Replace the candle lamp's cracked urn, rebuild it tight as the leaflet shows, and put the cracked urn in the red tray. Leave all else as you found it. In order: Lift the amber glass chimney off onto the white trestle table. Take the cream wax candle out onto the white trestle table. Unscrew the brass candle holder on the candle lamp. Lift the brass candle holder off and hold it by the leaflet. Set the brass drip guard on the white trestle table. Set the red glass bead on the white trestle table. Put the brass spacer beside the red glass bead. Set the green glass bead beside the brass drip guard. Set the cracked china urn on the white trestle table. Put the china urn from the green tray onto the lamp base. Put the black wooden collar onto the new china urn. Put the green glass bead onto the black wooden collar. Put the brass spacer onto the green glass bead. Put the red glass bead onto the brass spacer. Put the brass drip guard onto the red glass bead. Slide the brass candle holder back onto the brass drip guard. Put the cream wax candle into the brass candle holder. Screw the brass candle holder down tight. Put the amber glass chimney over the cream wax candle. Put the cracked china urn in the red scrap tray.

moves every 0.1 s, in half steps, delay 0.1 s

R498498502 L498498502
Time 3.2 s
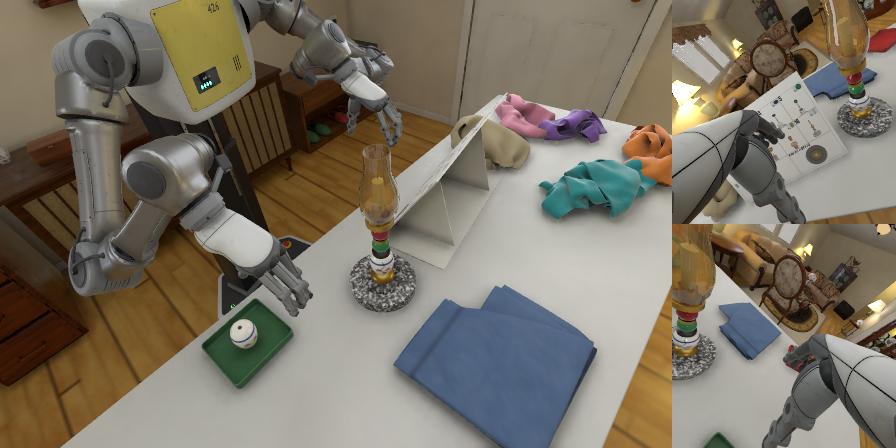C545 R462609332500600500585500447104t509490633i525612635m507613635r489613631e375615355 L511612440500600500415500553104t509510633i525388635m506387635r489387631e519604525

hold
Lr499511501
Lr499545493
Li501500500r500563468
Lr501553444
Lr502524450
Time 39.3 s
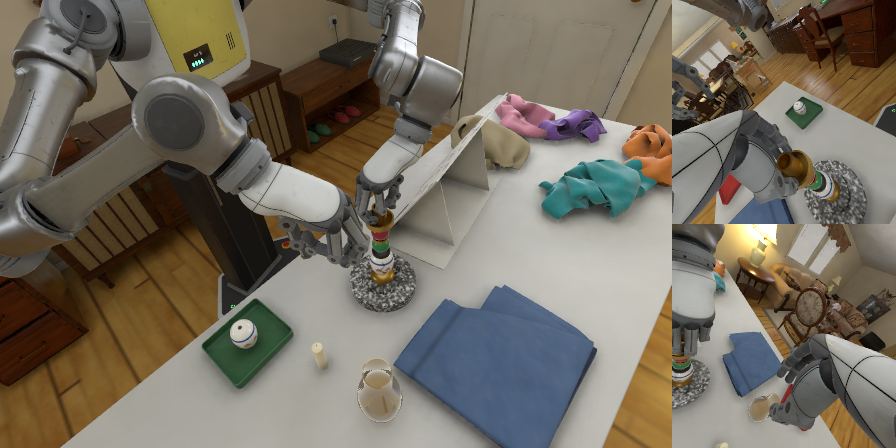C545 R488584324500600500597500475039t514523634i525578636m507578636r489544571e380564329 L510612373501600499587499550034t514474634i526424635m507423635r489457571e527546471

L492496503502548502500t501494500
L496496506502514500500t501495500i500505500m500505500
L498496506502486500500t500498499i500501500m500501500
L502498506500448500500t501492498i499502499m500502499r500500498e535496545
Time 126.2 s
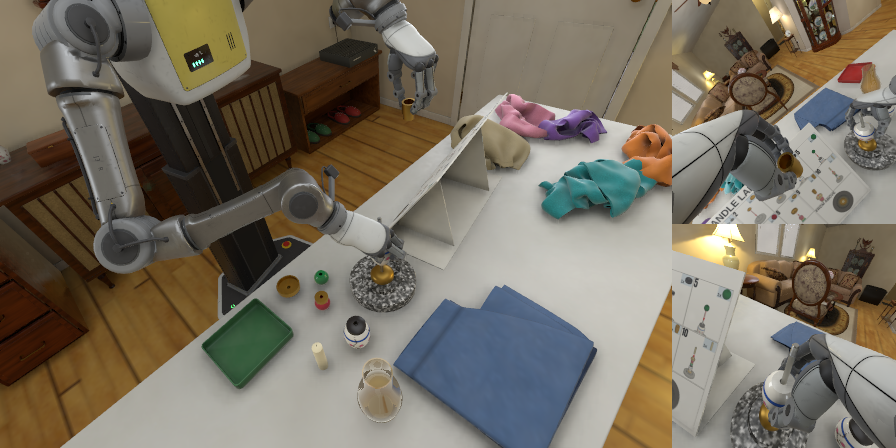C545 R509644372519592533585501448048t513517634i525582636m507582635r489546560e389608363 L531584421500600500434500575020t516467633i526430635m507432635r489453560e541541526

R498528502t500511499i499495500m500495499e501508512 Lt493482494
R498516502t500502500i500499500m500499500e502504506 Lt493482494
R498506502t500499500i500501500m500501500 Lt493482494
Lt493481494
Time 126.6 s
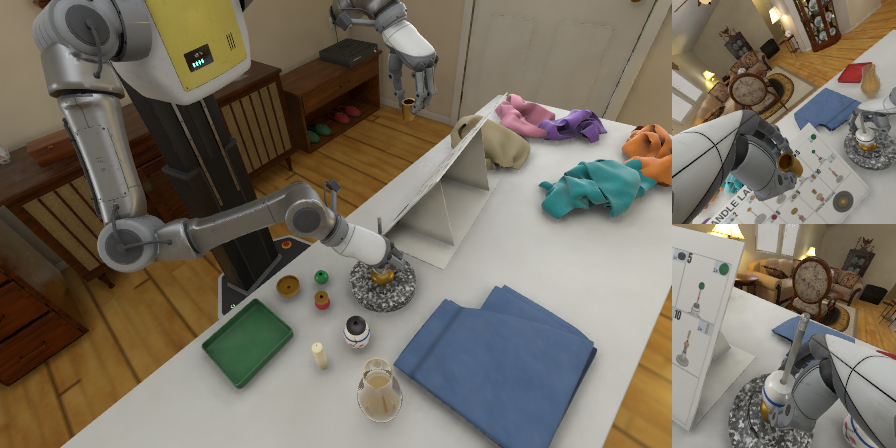C545 R509650372519592533585501448050t513516634i526582636m507583636r489546560e389610364 L531584421500600500434500575020t516467633i526430635m507432635r489453560e541541526

Rt500499500i500501500m500501500 Lt493481494
Ri500501500m500501500 Lt493481494
Rt499496500i500504500m500504500 Lt493481494
Rt499494500i500507500m500508500r500498504 Lt493481494
Rt499496500m500506500r500499506 Lt493481494
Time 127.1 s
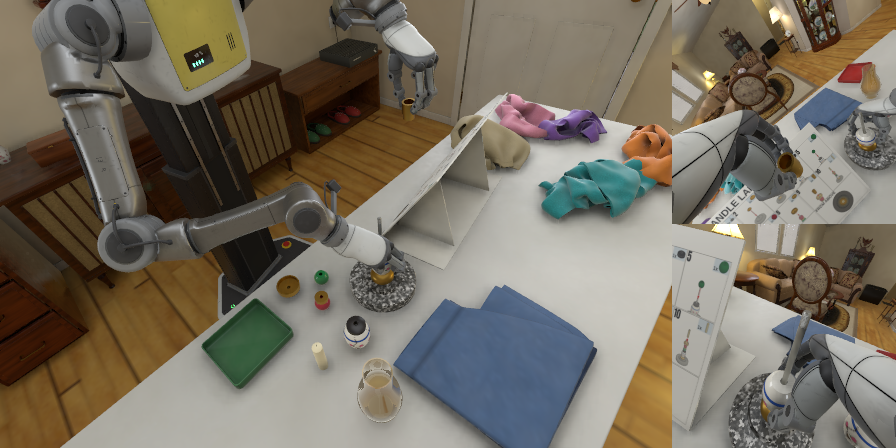C545 R509650372519592533585501448059t512512634i526587636m507588636r489546561e389610364 L531584421500600500434500575020t516468633i526430635m507432635r489453560e541541526

Rr500499507 Lt493481494
R498494500r500499506 Lt493481494
R498476500m499500500r500499505 Lt493481494
R498452500t500501500r500499503 Lt493481494
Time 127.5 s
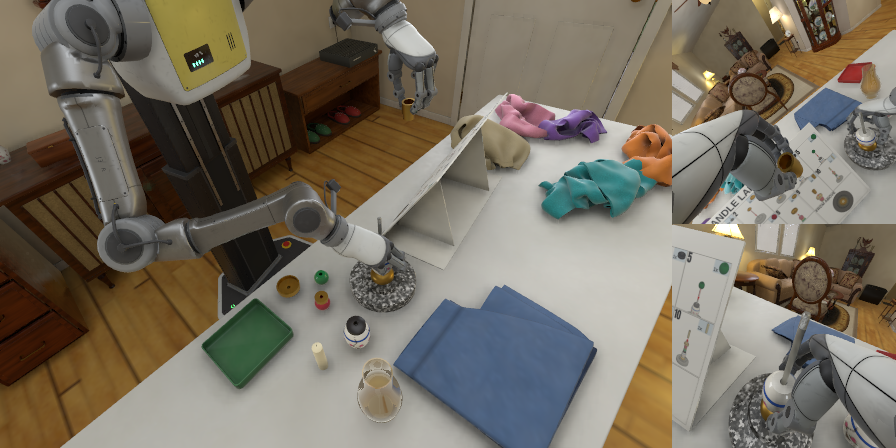C545 R509648372519592533585501448064t512510634i526591636m507591636r489544570e389609364 L531584421500600500434500575020t516468633i526430635m507432635r489453560e541541526

R498438502 Lt493481494
R498434502500500500500 Lt493481494
R498432502 Lt493481494
R500430500 Lt493481494
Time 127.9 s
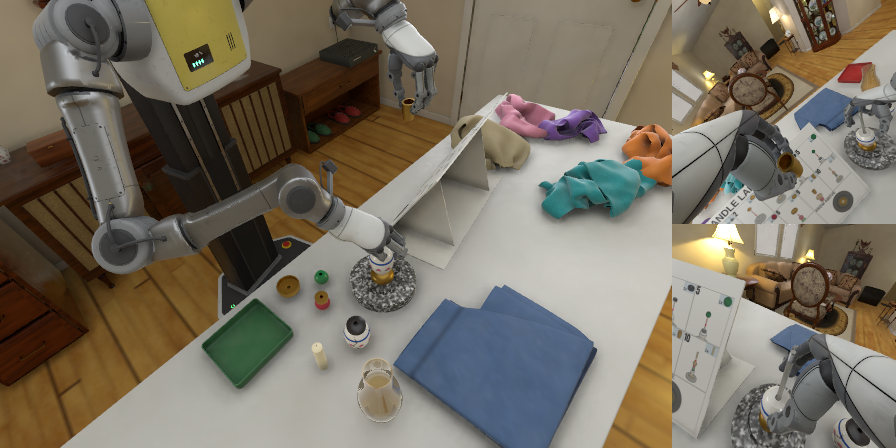C545 R509634372520592533585501447064t512511634i526591636m506591636r489543571e390606360 L531584421500600500434500575020t516468634i526430635m507432635r489453560e541541526

R500432500 Lt493481494
R498434502 Lt493481494
R498430502e522472474 Lt493481494
R496434498e520470471 Lt493481494
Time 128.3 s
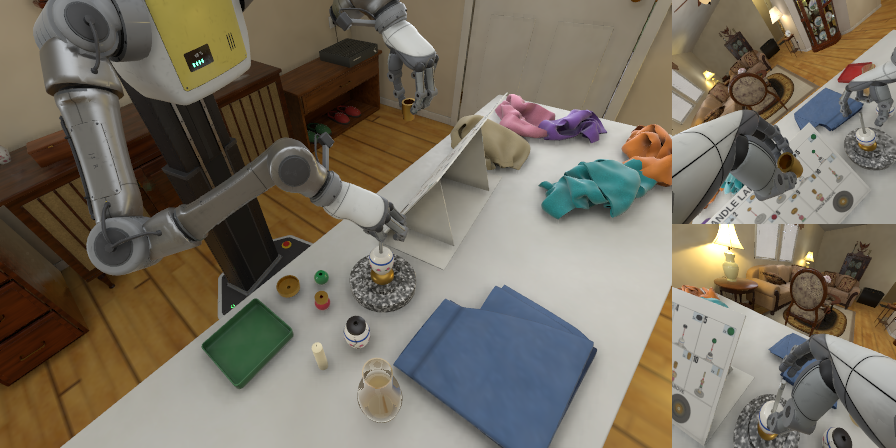C545 R509621372520592533585501447064t512511634i526591636m506591636r489543571e393603356 L531584421500600500434500575020t516468634i526430635m507432635r489453560e541541526

R489452479 Lt493481494
R481478459t500501500i500499500m500498500 Lt493481494
R472516442498500500500t501504500i500496500m500495500 Lt493481494
R467550433m500495500 Lt493481494
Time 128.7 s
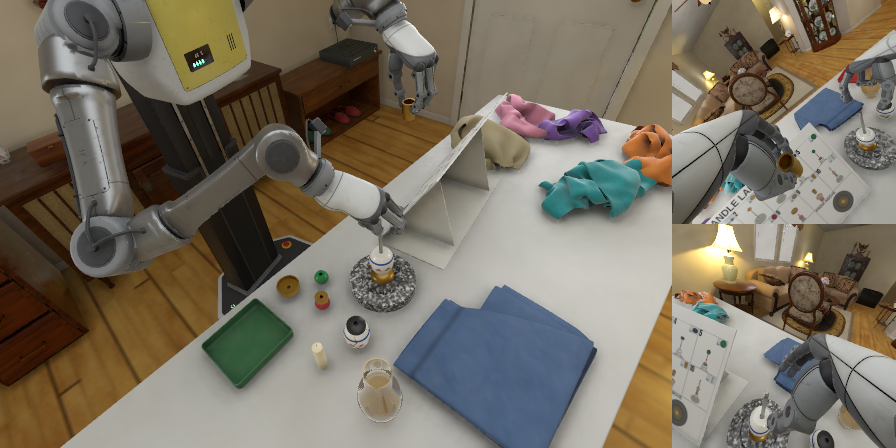C545 R506615364519593532585501447061t512512634i526589636m506589636r489543571e390597350 L531584421500600500434500575020t516468634i526430635m507432635r489453560e541541526

R465564431498500500500t501504500i500495500m500494500 Lt493481494
R465566429t501504500i500495500 Lt493481494
R467564429498500500500t501504500 Lt493481494
R469566434t500504499m500497499 Lt493481494
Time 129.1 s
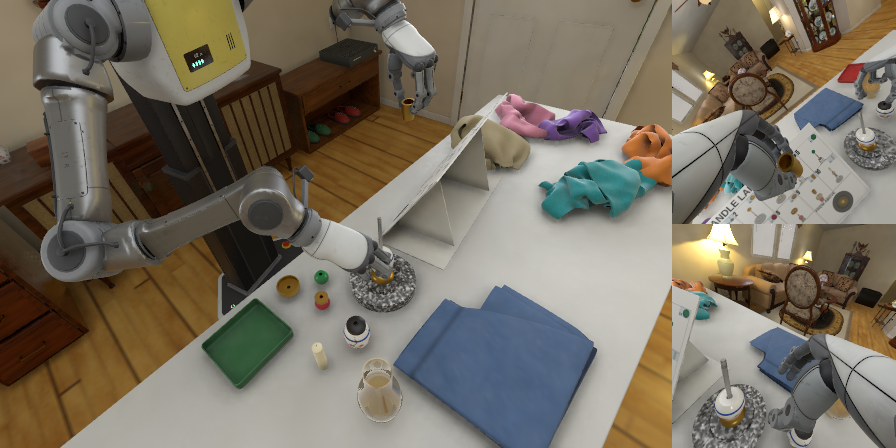C545 R499628350519593532585500448051t513517634i526584636m506583636r489543571e381597349 L531584421500600500434500575020t516468634i526430635m507432635r489453560e541541526

R470566440496502502500t500500499m500499500 Lt493481494
R474560448t500501500 Lt493481494
R481554464t500500501 Lt493481494
R489544481 Lt493481494
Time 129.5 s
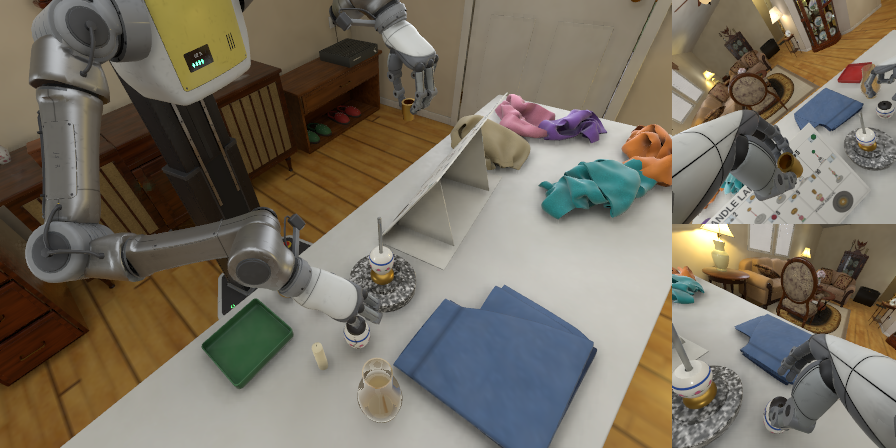C545 R493644336518593530585500447047t513519634i526583636m506582636r489543571e374597349 L531584421500600500434500575020t516468634i526430635m507432635r489453560e541541526

R494524496 Lt493481494
R498506502 Lt493481494
Lt493481494
Lt493481494
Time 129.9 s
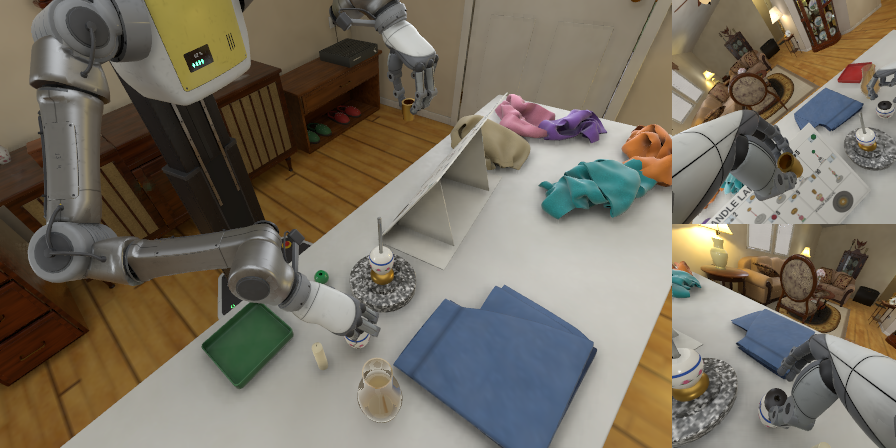C545 R493647336519594530585500447047t513519634i526583636m506582636r489543571e374598350 L531584421500600500434500575020t516468634i526430635m507432635r489453560e541541526

Lt493481494
Lt493481494
R500506502 Lt493481494
R500522502 Lt493481494
R498530502 Lt493481494
R498530502 Lt493481494
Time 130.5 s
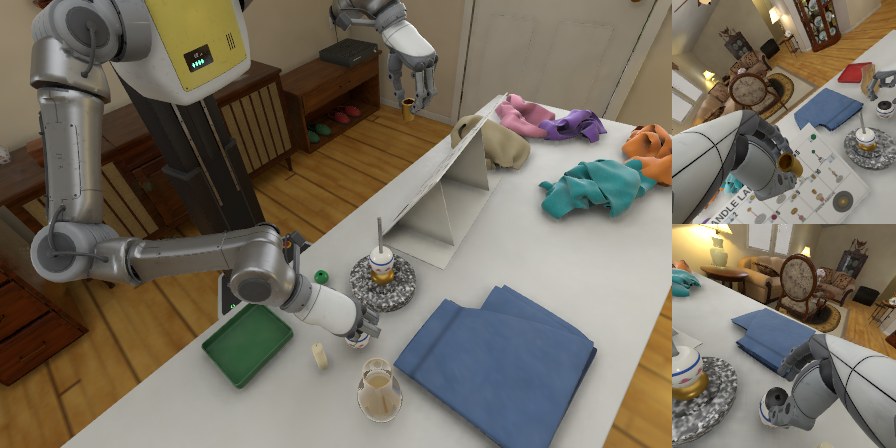C545 R493651336518594530585500447047t513519634i526583636m506582636r489543571e374599351 L531584421500600500434500575020t516468634i526430635m507432635r489453560e541541526

R498524502t501504500i500495500m500496500 Lt493481494
R500514502t501506500i500494500m500494500 Lt493481494
R500506502i500494500m500494500 Lt493481494
Rt501505500i500494500m500494500 Lt493481494
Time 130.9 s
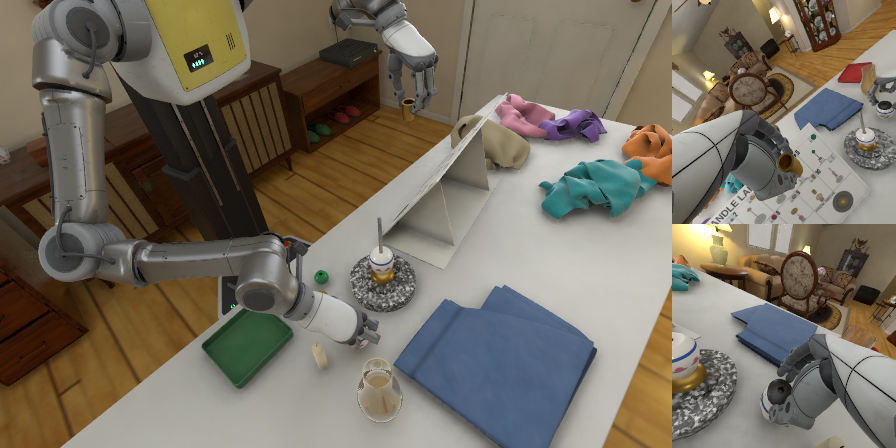C545 R493655336519594530585500447038t514523635i526578636m506578636r489543571e375601353 L531584421500600500434500575020t516468634i526430635m507432635r489453560e541541526

R498498502t500500499i500494500m500494500 Lt493481494
Ri500496499m500499499 Lt493481494
Rt501508499m500498499 Lt493481494
Rt502515498i499497499m500496498r500500497 Lt493481494
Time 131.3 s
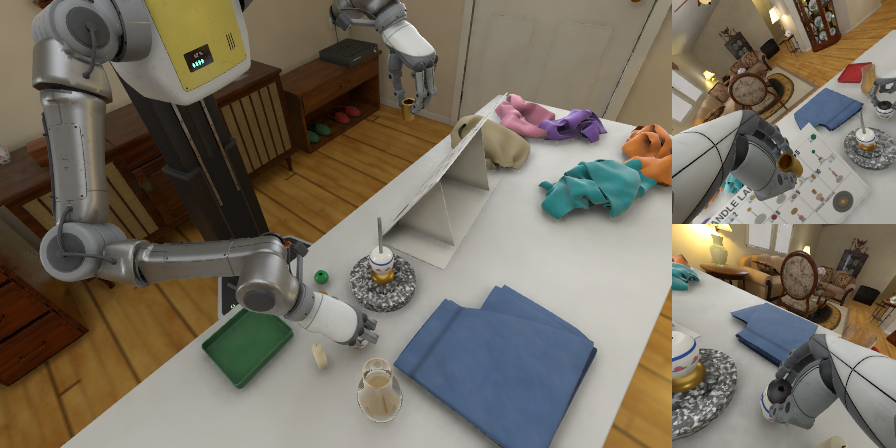C545 R493656336519594530585500447035t514522634i526573636m506575636r489543571e375601353 L531584421500600500434500575020t516468634i526430635m507432635r489453560e541541526

Rt502516497i499496499m500494498 Lt493481494
Rt501511498m500495498r500500497 Lt493481494
Rt501510498i499494499m500494498r500500497 Lt493481494
Rt501510498r500500497 Lt493481494
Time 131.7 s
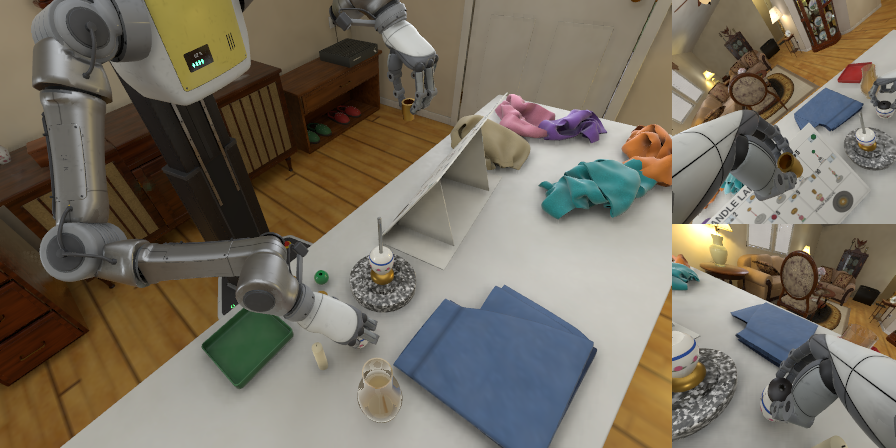C545 R493656336519594530585500447033t514526634i526574636m506575635r489543568e375601353 L531584421500600500434500575020t516468634i526430635m507432635r489453560e541541526

Rt501511498r500500497 Lt493481494
R500484502t501512497r500501497 Lt493481494
R500458502t501512497r500501497 Lt493481494
R500430504t501512497r500501497 Lt493481494
